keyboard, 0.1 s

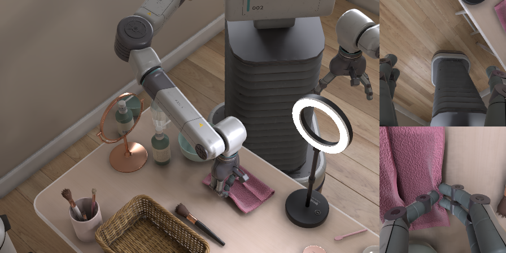R 35 1508 1068, -6 100 -7, -71 -9 -70, 0, tips 0 -14 145, 12 2 146, -12 1 147. L 365 1266 1208, 0 100 0, -100 0 -4, 126, tips 0 75 145, 12 -74 147, -12 -74 147. Camera 1543, -3 75 66, 100 4 0

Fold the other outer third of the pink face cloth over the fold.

R> d5 r6 w5 k2 j2
